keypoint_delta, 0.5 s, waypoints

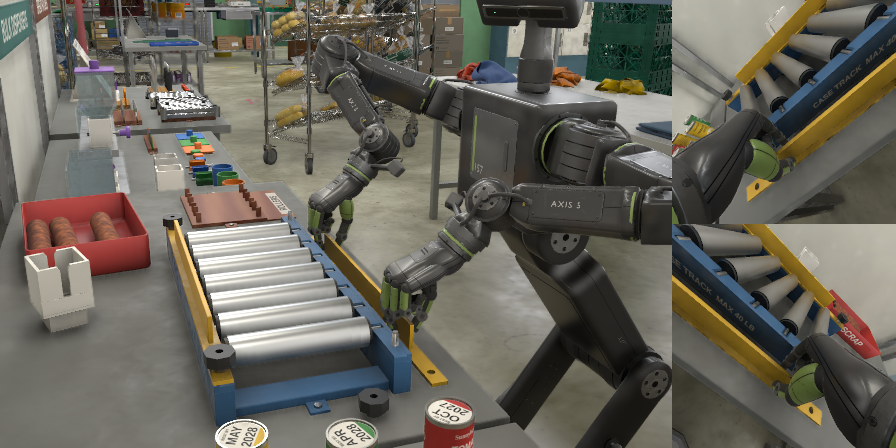R -12 486 1310, -6 100 -3, -90 -7 -44, 8, tips 15 31 124, 15 63 125, 6 44 74, -10 41 66, -21 39 60. L 104 484 961, -8 100 -1, 98 9 18, 8, tips 15 -30 124, 15 -63 126, 6 -44 75, -10 -40 66, -22 -39 60. Base. Camera 1457, 0 32 95, 100 0 0

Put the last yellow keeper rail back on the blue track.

R500500500493499497507500504t500505500i501493500r500500500l500500500 L500500500493499498508501501t500493500i501509500m500500500r500500500l500500500 B500500500
